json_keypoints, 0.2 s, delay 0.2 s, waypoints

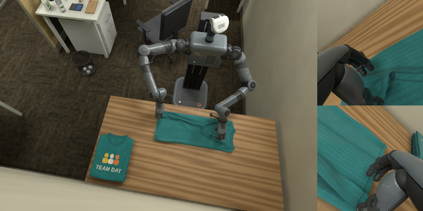R 555 -290 58, -6 0 -100, 100 0 -6, 57, tips 17 10 123, 27 84 125, 6 84 125, -16 84 121. L 660 195 58, 9 1 -100, -98 -19 -9, 57, tips 17 -10 124, 27 -83 125, 6 -84 125, -16 -83 121. Base. Camera 1157 -209 1557, -41 -7 -91, -16 99 0
{"right": {"points": [561.7, -290.5, 177.3, 516.0, -290.3, 59.8, 593.3, -290.5, 55.2], "thumb": [16.7, 9.8, 123.2], "index": [26.9, 83.7, 124.8], "middle": [5.6, 83.9, 124.8], "ring": [-15.9, 83.9, 120.8]}, "left": {"points": [649.4, 193.4, 177.9, 622.1, 187.4, 55.0, 697.3, 202.3, 61.6], "thumb": [16.8, -10.2, 123.8], "index": [26.9, -83.2, 124.9], "middle": [5.6, -84.0, 124.6], "ring": [-15.8, -83.3, 121.0]}, "base": [0.0, 0.0, 0.000]}

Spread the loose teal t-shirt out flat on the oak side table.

{"right": {"points": [540.0, -287.0, 177.2, 515.2, -287.1, 53.5, 592.3, -287.3, 62.4], "thumb": [16.7, 9.7, 123.2], "index": [27.0, 84.3, 124.8], "middle": [5.6, 84.0, 124.7], "ring": [-16.3, 84.6, 121.1]}, "left": {"points": [634.7, 188.6, 173.5, 619.8, 184.9, 48.4, 694.0, 199.7, 62.8], "thumb": [16.7, -10.1, 123.8], "index": [27.0, -83.7, 124.5], "ring": [-16.3, -83.3, 121.0]}, "base": [0.3, 0.0, 0.000]}
